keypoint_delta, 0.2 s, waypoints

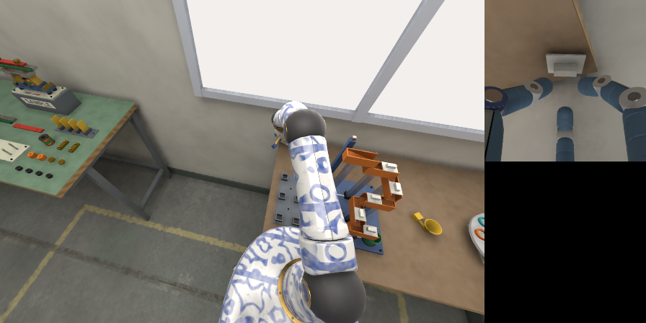R 231 757 682, 31 86 40, -44 -25 86, 30, tips 0 -23 147, 20 11 147, -20 11 147. Base. Camera 815, 0 82 57, 100 0 0

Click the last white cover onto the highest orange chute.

R502504504507504487494496514t500492500i507504500m493504500 B500500500
